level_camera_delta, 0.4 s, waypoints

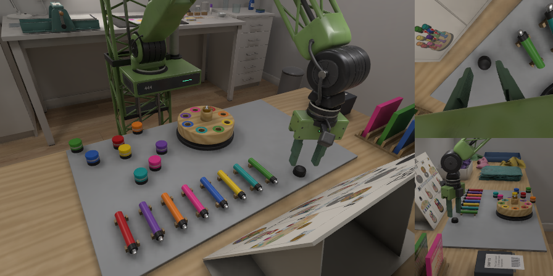R 268 396 480, 0 100 0, -100 0 -6, 48. Base. Camera 442, 3 57 82, 100 -6 0

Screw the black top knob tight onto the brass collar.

R500509500500501500497
